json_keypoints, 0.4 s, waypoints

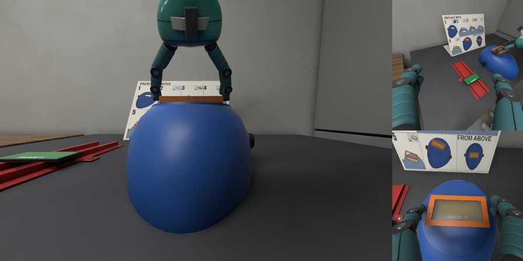R 458 -53 140, 68 -11 -72, -11 -99 5, 123, tips 0 -71 145, 12 69 147, -12 70 147. L 417 403 264, 65 -62 -45, -68 -73 2, 126, tips 0 75 145, 12 -74 147, -12 -74 147. Base. Head -10 5. Camera 185 -15 87, 98 -17 -9, -17 -99 0
{"right": {"points": [376.3, -39.3, 227.0, 465.9, 18.5, 136.7, 450.4, -123.5, 143.7], "thumb": [0.0, -70.8, 145.4], "index": [11.5, 68.8, 146.8], "middle": [-11.5, 69.7, 146.5]}, "left": {"points": [339.2, 476.6, 318.2, 366.9, 349.2, 265.7, 466.5, 456.1, 262.6], "thumb": [0.0, 75.2, 145.4], "index": [11.5, -74.1, 146.5], "middle": [-11.5, -74.1, 146.5]}, "base": [0.0, 0.0, 0.000], "head": [-0.169, 0.091]}

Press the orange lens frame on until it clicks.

{"right": {"points": [376.1, -39.3, 239.4, 465.7, 17.8, 149.2, 450.3, -122.9, 156.2], "thumb": [0.0, -70.4, 145.8], "index": [11.5, 68.8, 146.9], "middle": [-11.5, 69.4, 146.7]}, "left": {"points": [339.0, 476.5, 318.2, 366.8, 349.2, 265.7, 466.4, 456.0, 262.6]}, "base": [-0.3, 0.5, 0.000], "head": [-0.167, 0.091]}
